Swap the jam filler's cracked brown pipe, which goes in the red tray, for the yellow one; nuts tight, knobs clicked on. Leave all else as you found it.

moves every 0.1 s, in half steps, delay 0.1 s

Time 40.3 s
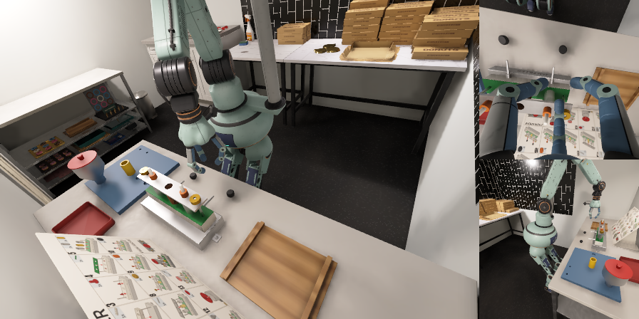C541 R457599361501600500556500417038t500473647i524514646m477514647e457488433

R430452430502478501500m503499499
R432462433501480503500t500505498i494496498m507496497
R453498454499486502500t500502499i498499499m503498499
R476536477t500505498i493496497m507496497
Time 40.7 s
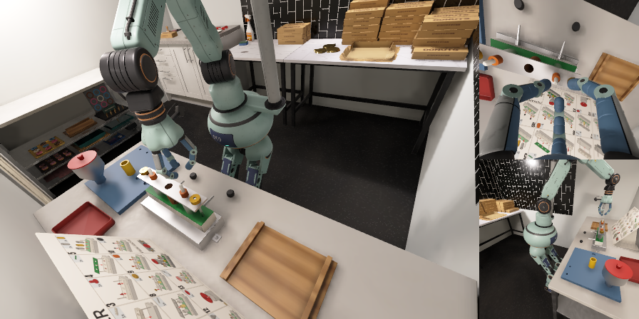C541 R443589347500600500568500427027t500478646i519511646m482510645e453492427

R491546492t500498501i502501501m497502501
R498542499m496502502
R502540501
R502542501
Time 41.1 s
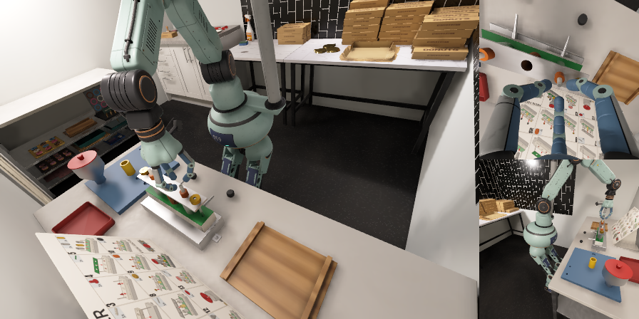C541 R441599345500600500569500427029t500477646i520511646m481511646e451496422

R500540500500498500500
R500536500
R500530500
R500520500
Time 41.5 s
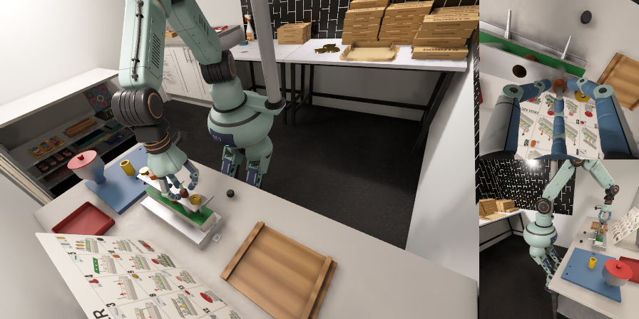C541 R441607345500600500569500428031t500477646i520512646m480511647e450499418

R502512501
hold
R500500500
Rt500504501i497498501m505497500
hold
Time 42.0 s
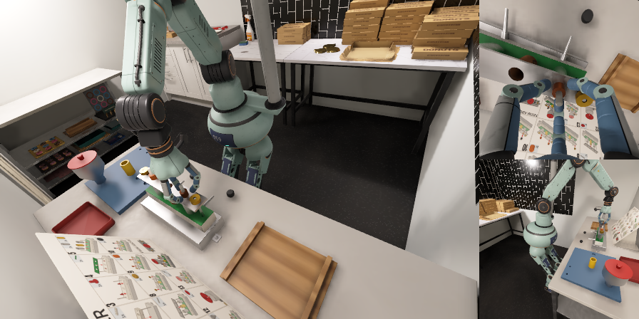C541 R441609345500600500569500428031t500477646i520512646m480511647e450500417

Rt500505500i496498500
Rt500506500i495497500m505497500
Rt500506500i495497500m505497500
Rt500506500i495497500m503499500
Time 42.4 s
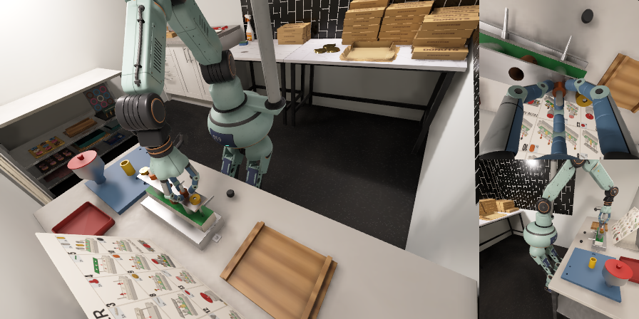C541 R441609345500600500569500428020t500482647i517510647m485509647e450500417

Rt500503498i496498498m504498498
Rt500507496i491495495m510494494
Rt500511494i486492492m515490491
Rt500512494i485492491m516490490
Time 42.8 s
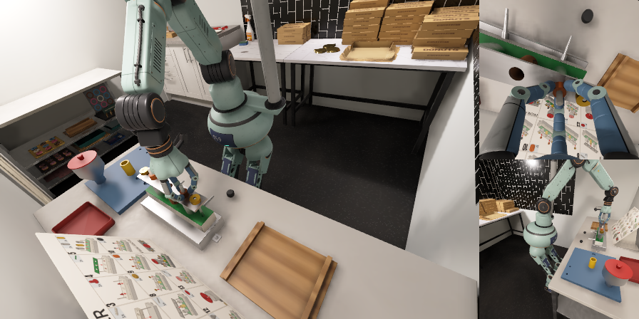C541 R441609345500600500569500428017t500484647i515508647m486509647e450500417

hold
hold
R500490500m515491491
R500476500
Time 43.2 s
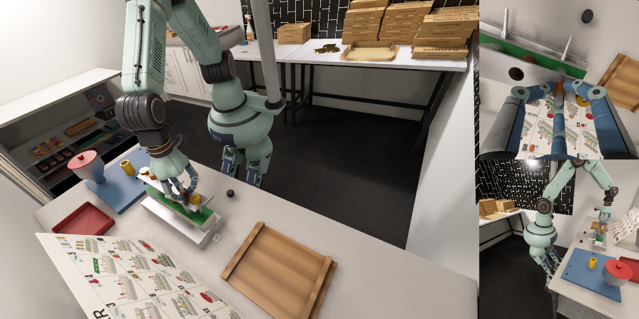C541 R441609345500600500569500428015t500485647i514508646m486508647e450500417

R500466500
R500458500
R500452500
R500446500
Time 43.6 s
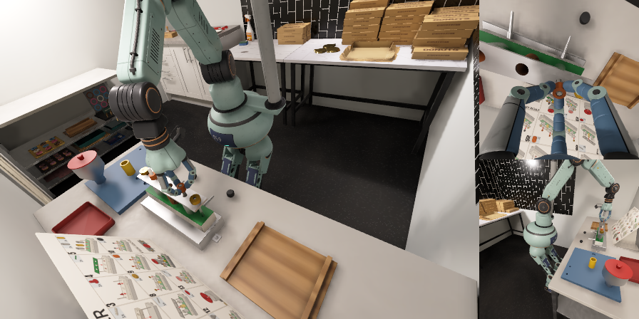C541 R441602345500600500569500428015t500485647i514508646m486508647e451497420

R503436506
R507438520500502500500
R515476546500504500500
R525524572500506500500
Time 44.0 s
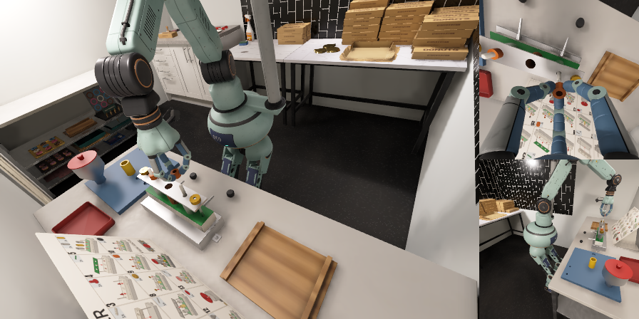C541 R442589347500600500569500428015t500485647i514508646m486508647e452493426

R530548584500506500500i487494493
R531552587500506500500
R529556581501506498500
R527562573501506498500
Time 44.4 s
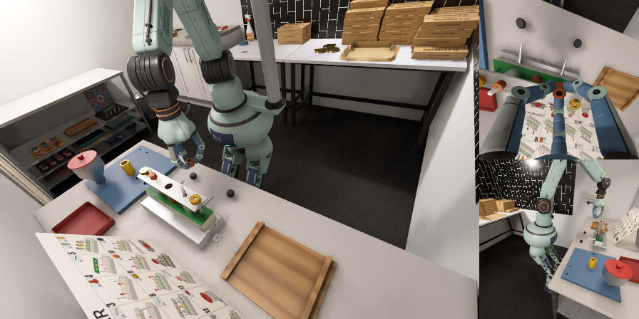C541 R448597364500600499566500425015t500485647i514508646m486508647e454487436

R522574561502506501500
R518586549
R512596532
R506600517
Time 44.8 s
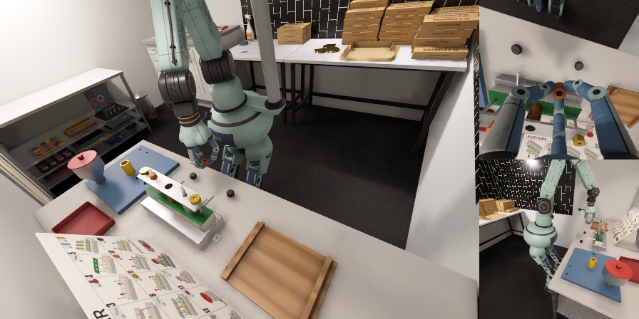C541 R452613378499600500563500422015t500485646i514508646m486508647e455487436

R500598507
R501594503
R502578501498500499500
R500556500
